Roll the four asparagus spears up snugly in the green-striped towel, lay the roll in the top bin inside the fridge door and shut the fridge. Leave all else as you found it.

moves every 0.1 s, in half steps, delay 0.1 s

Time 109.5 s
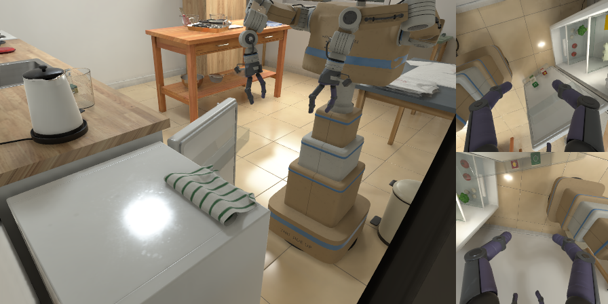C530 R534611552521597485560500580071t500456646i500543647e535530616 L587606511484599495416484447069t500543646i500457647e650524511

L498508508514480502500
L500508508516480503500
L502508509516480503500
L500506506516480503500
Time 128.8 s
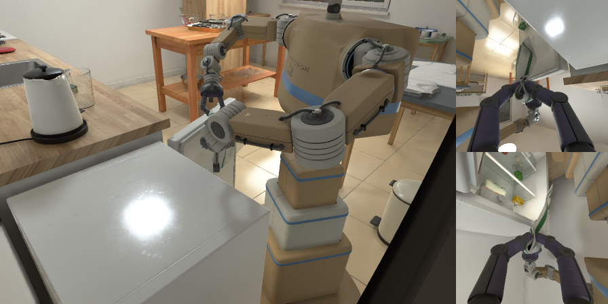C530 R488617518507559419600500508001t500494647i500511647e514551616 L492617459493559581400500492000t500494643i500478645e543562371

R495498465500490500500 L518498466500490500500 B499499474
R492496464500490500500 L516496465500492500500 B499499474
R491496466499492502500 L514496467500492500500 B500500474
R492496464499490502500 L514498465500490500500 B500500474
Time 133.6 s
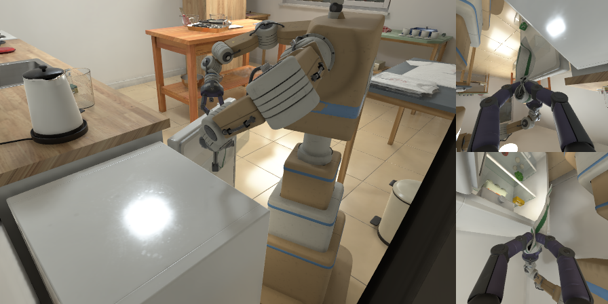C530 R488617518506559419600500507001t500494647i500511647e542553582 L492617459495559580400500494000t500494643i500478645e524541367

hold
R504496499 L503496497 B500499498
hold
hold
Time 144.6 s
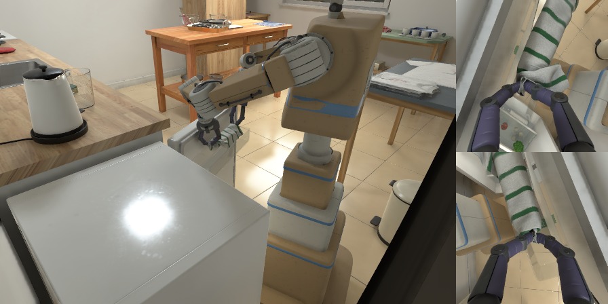C530 R512660586483593466437516576000t500495646i500512648e574574617 L487660537518593533598484493000t500494642i500479645e488580463

R503556503 L495558494496498505500
R503550505 L495552494
R503546505 L496548493
R503538505 L496538493
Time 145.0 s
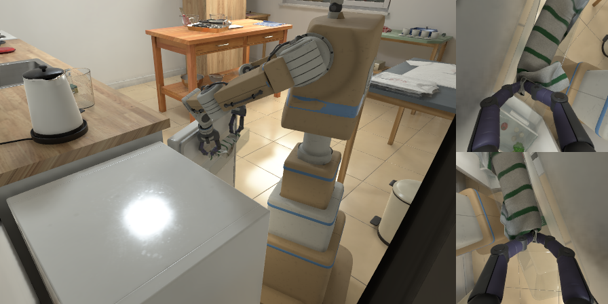C530 R511671586484593468437515576000t500495646i500512648e570579610 L487671538517594531599485494000t500494642i500479645e493584470

R503530503 L494530492
R503524503 L496524493
R503518505 L496520493
R505510506
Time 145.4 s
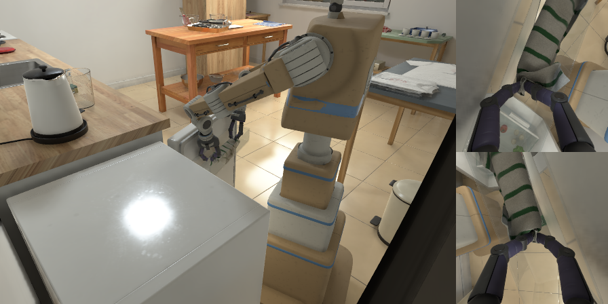C530 R511679586484594468437515576000t500495646i500512648e568583606 L487679538516594531599485494000t500494642i500479645e498585475

R505502504
R505500504504500499500
hold
hold
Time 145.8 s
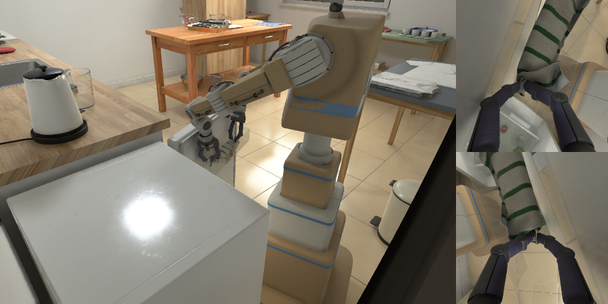C530 R511680586484594469438515577000t500495646i500512648e568584605 L486680538516594531599485494000t500494642i500479645e500585477

L499500489498500501500t500481486i500538480
R507498504t500520487i500466479 L497500489t500490492i500531486
R508498507t500501496i500488493 L498498487t500510500i500516496
R509498511t500487499i500505498 L494496484t500523504i500503501
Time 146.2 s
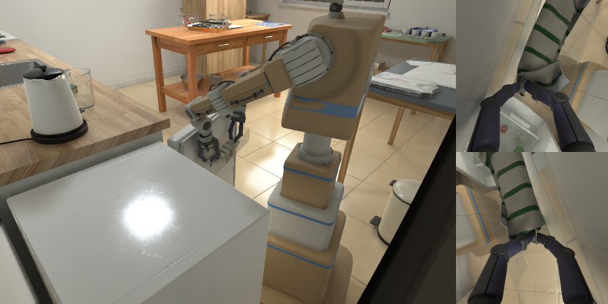C530 R511680586484594469438515577001t500494646i500511648e568583605 L486680538516594531599485494000t500495642i500480645e500585478

R512492516t500486500i500509499 L492490477495500503500t500524504i500500502
R515484521504498499500t500486501i500512501 L493480475t500521503i500495502
R515476521504498499500t500490501i500507501 L495470476497502503500t500508501
R514466517504498499500t500498500e506476523 L497462476497504503500t500501500e468486466
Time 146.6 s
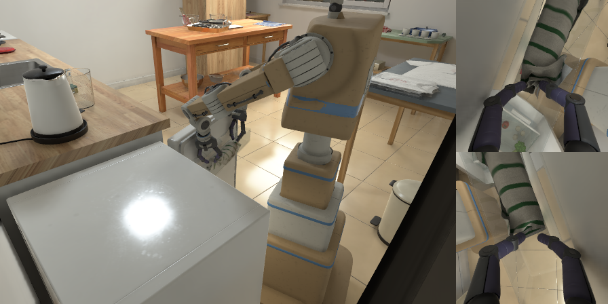C530 R513679590485595471437514577023t500479646i500518646e569583607 L484678534515595529599486494023t500522646i500482647e497585473

R512442508504494501500t500502500 L503440484499506504500t500497500
R513420498503488503500 L509420490501510504500
R512406493503482503500t500502500 L513406491501518504500
R510402493505476504500t500501500 L510402493500526506500
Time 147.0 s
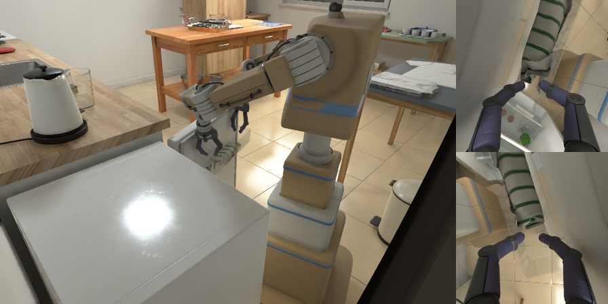C530 R516666592485595473433510573024t500479646i500519646e574576615 L485665531513595528599490489023t500520646i500481647e489582463

R510392493507466506500 L510396495502536509500
R508388494508458509500e496432522 L509392496501542511500e473428507
R506386493510452509500e489414518 L509388496500546513500e471406513
R506390500512452510500e490406514 L508392494499550516500e476394512
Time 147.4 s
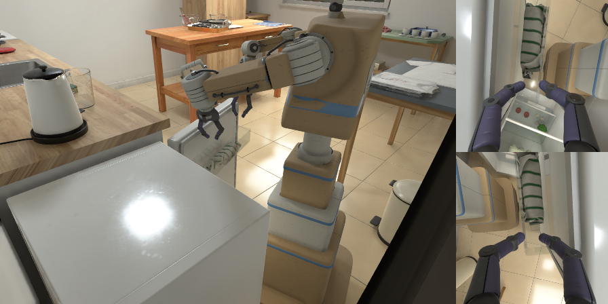C530 R517643591486596475416502554023t500480646i500519646e576564622 L486643531512596525593498463023t500520646i500481647e483571461

R501428534513462514500e506434514 L506432487500548521500e483412501
R491466572511470520500 L500470479502548528500e488440492
R486488592508476521500 L498492472503548532500e490470483
R485490594510478522500 L497496474501546532500e494480486
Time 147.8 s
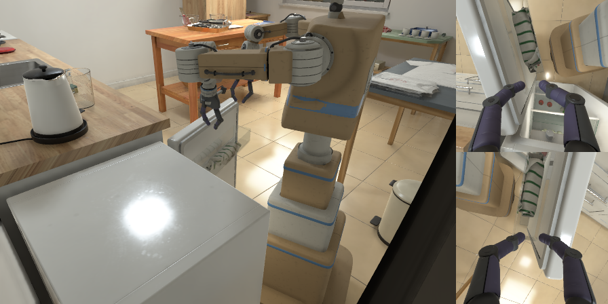C530 R516631601481596479405488529023t500480646i500519646e580550626 L486631528503597523573514433023t500520646i500481647e478553460

R485490596512478522500 L496496472499548531500
R485490594514478523500 L496496472499548533500
R485488589514478523500 L497494474497544532500e499476498
R485490594516478523500 L495494474494544534500e499466502
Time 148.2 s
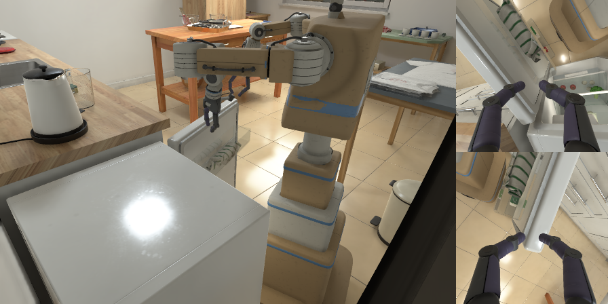C530 R512629622469593483405471512023t500480646i500519646e586549629 L485631522488596525541528413023t500520646i500481647e477550457

R486490592517478521500 L495494474491544533500e500474506
R487490594519478522500e496500501 L498496472489546532500e502484509
R486490592519480522500e490508497 L496496472488544534500e504484514
R488488586519482520500 L495494474486544533500e508468521
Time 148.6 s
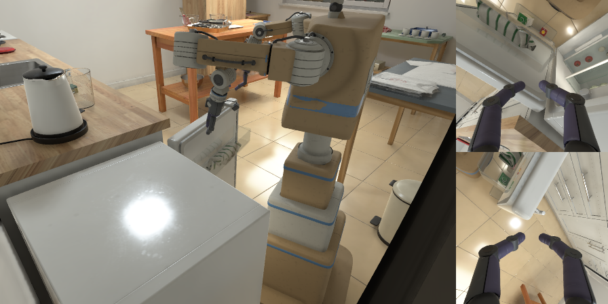C530 R509628643457589487411456492023t500480646i500519646e588549630 L483630517473593525503527404023t500520646i500481647e477544457

R493492552513488512500 L495496474484542533500e511472528
L495496474482540532500e512482531
L498496472480540534500e519476541
L497496474480538532500e523472544
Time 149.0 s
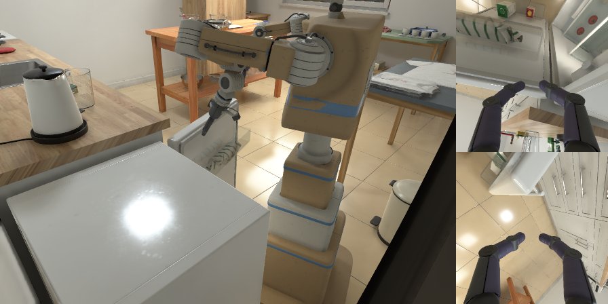C530 R507627653451587490415450483023t500480646i500519646e586549629 L481629512459587525468512406023t500520646i500481647e479539462

L499496483488524521500
hold
hold
hold
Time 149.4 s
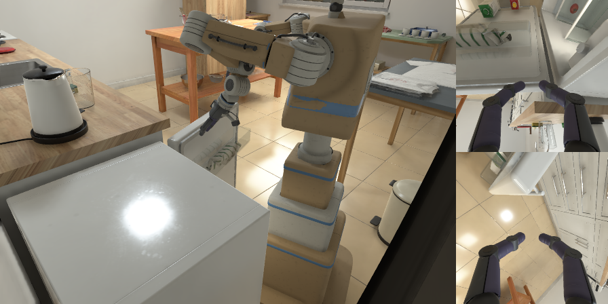C530 R507627653451587490415450483023t500480646i500519646e587549629 L481629509452584525453500412023t500520646i500481647e483535469

hold
hold
L502498499
R502496494
hold
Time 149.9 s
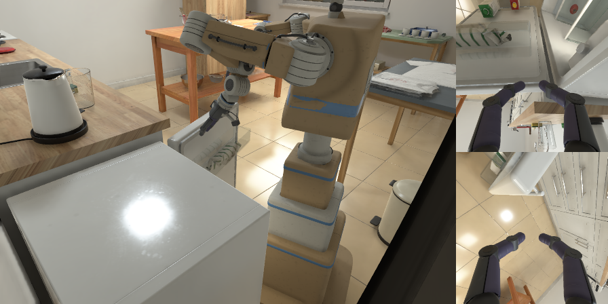C530 R507627653451587490415450483023t500480646i500519646e587549629 L481629509452584525454500411023t500520646i500481647e483535469

hold
R501496496
hold
B499499502
B495495508
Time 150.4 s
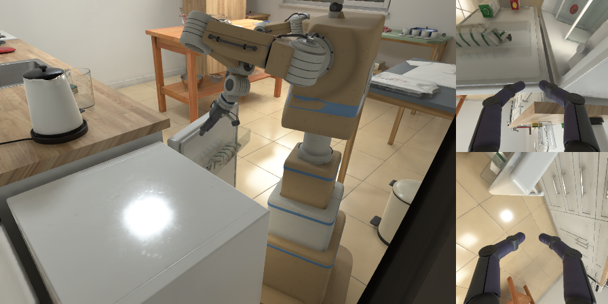C530 R507627652451587490415450483023t500480646i500519646e586549629 L481629509452584525454500411023t500520646i500481647e483535469

L502498499 B490488517
B485481526
B481476535
B476471543
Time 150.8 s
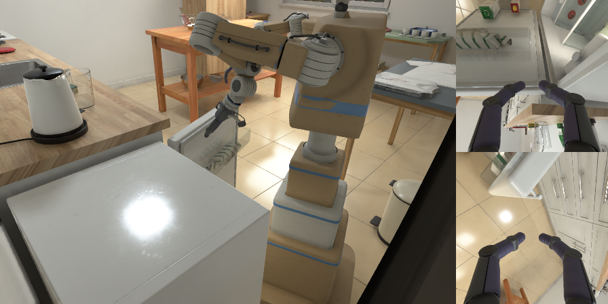C530 R505627650452587488416450478023t500480646i500519646e586549631 L487629506450584522459500409023t500520646i500481647e490535467

B472465551
B470462555
B467457561
B464454566
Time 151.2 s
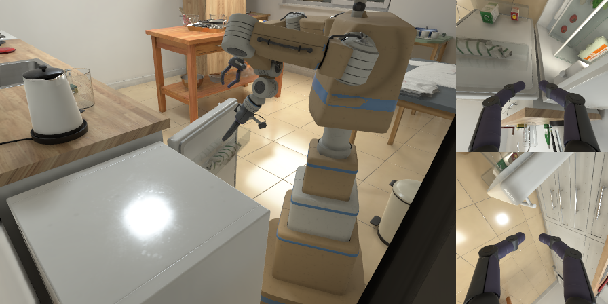C530 R499627644454587480421450465023t500480646i500519646e583549638 L504629499447584514473500404023t500520646i500481647e511535461

B464453567
B463452568
B463452569
B463452569
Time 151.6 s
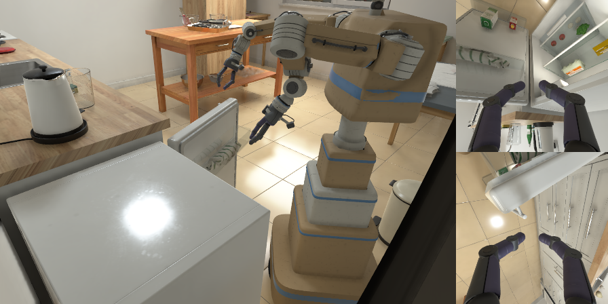C530 R494627636459587471429450450023t500480646i500519646e577549646 L528629495446584503494500400023t500520646i500481647e542535459

B465454565
B466456562
B470461556
B472464553
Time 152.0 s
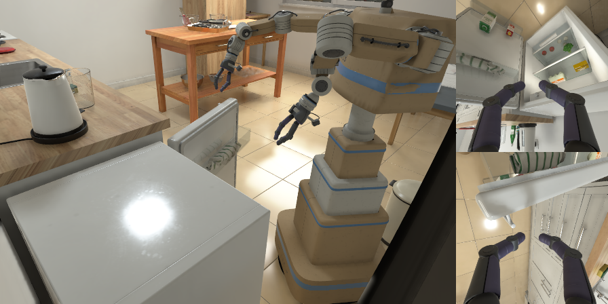C530 R491627627465587464440450437023t500480646i500519646e570549652 L551629495446584493513500401023t500520646i500481647e572535462

B476469545
B479474537
B483480529
B488486520
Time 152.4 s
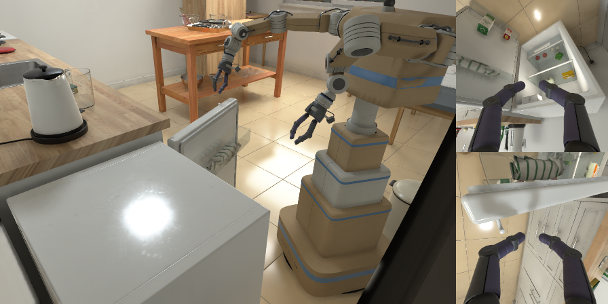C530 R489627621470587460449450430023t500480646i500519646e564549656 L566629497447584486525500403023t500520646i500481647e593535468

B494493510
hold
hold
hold
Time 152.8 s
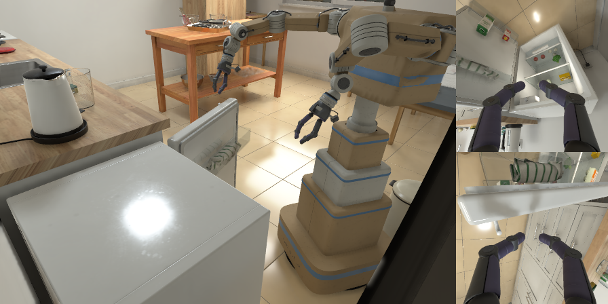C530 R489627619471587459451450429023t500480646i500519646e563549657 L569629498448584485528500404023t500520646i500481647e599535470

hold
hold
hold
hold
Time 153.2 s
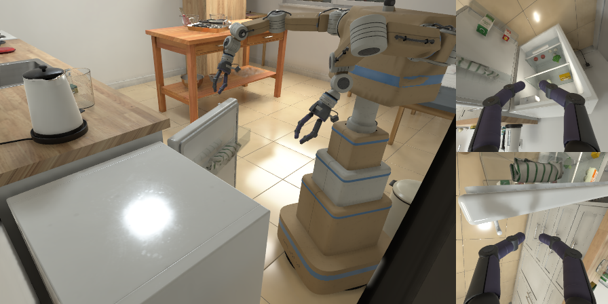C530 R489627619471587459451450429023t500480646i500519646e563549658 L569629498448584485528500404023t500520646i500481647e599535470

R506534495t500505500i500496500 Lt500495500i500505500
R506570495
R508584494500498500500t500505500i500496500 Lt500495500i500505500
R511574491t500505500i500496500 Lt500495500i500506500
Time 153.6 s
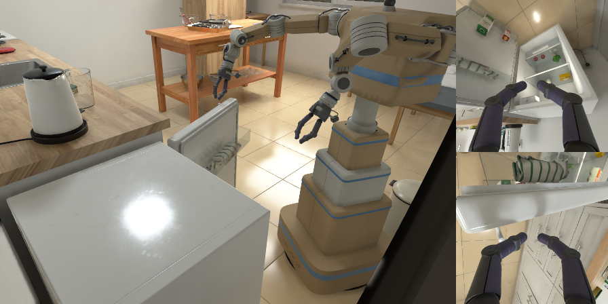C530 R490637619472587459451450429016t500484646i500517646e562554655 L569629498448584485528500404015t500516646i500484647e599535470

R528550483501496504500t500505500i500496500 Lt500495500i500506500
R543520473502492507500t500505500i500496500 Lt500495500i500506500
R558502467502490507500t500505500i500496500 Lt500495500i500506500
R559496461502488507500t500505500i500496500 Lt500495500i500506500
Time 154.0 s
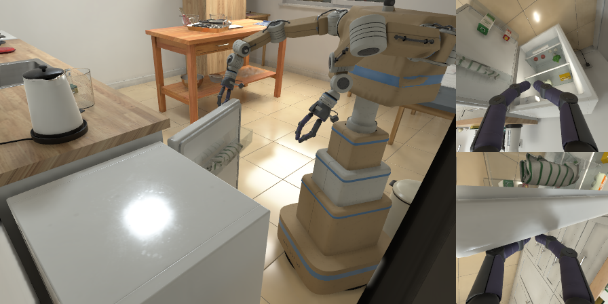C530 R495646615471586458455450426006t500490646i500512646e564561657 L569629498448584485528500404003t500510646i500490647e599535470

R564496452502484509500t500505500i500496500 Lt500497499i500505498
R569496441503478511500i500496500 Lt500488494i500518491
R576498431504474516500i500496501e508498515 Lt500484492i500523487
R580498425505470518500i500496500 Lt500491496i500513494
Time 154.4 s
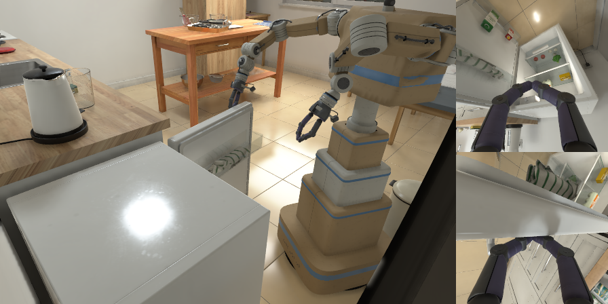C530 R509646604470585457469448420000t500494646i500508647e569561665 L569629498448584485528500404000t500506645i500495646e599535470

R580498417505466518500t500512494i500485492 Lt500498499i500504498
R575498413507466519500t500522487i500470481
R570498408507466521500t500530480i500461470 Lt500498499i500504498
R568500403507466521500t500529481i500462471 Li500504498
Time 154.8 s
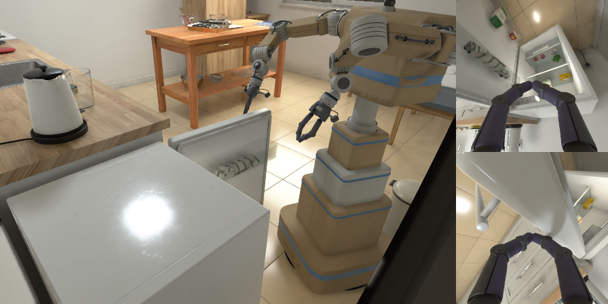C530 R525646587469583453497450414000t500495646i500506646e569561665 L569629498448584485528500404000t500507646i500494646e599535470

R561498397506466523500t500522486i500469479e474516440
R556498393508464523500t500516490i500477486
R546498392507466525500t500509494i500486492
R540498391505468524500t500502498i500496498
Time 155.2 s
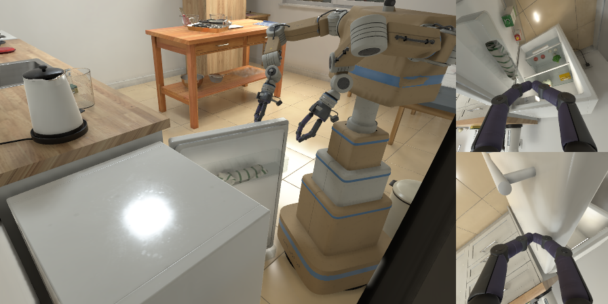C530 R537646564468580449527456414000t500496645i500506646e564565653 L569629498448584485528500404000t500507646i500494646e599535470

R533498387503470526500t500500499i500500499e483520408 Lt500498498
R525498384502472528500e489516403
R517498384502472528500e495516401 Lt500498499
R513498385500474527500e504516401
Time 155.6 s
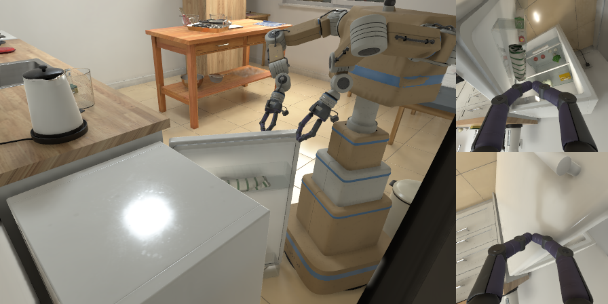C530 R543647540465575444553466422000t500493645i500507646e560569634 L569629498448584485528500404000t500507645i500494646e599535470

R505498391500476527500e509512405
R497498397500476527500e514510408 Li500503499
R490498405500478527500e519508414
R486498411500480527500e525506415 L502502499
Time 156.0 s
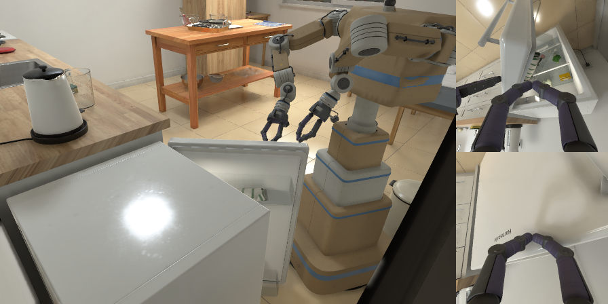C530 R542647517462568437572479434000t500493645i500507645e562572614 L569629498448584485528500404000t500507646i500494646e599535470

R484498418501484525500 L501530488499500502500
R482498426502486521500 L501560473499498504500
R478500431502486521500 L500572465498498506500
R479494444501486519500 L497562460500498506500e526574441
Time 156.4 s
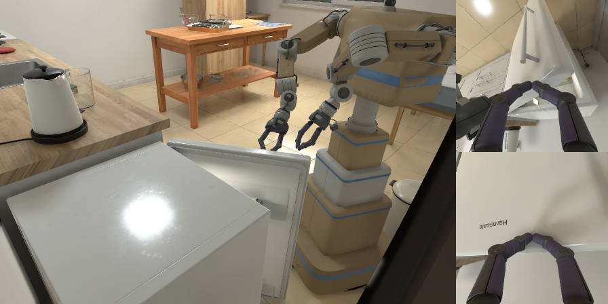C530 R539647499459562433582494443000t500493645i500507645e568573597 L569638494446583484529500404000t500507645i500494646e599541468

R490478493503492511500 L491538443500496508500e542562414
R501464548506498502500 L486512427498494508500e550532413
R504456578505500497500t500502499 L482500420496492507500t500494497i500510495e557520412
R506454581505500497500t500499501i500501502 L479496423497492510500t500498499i500504498e558510423
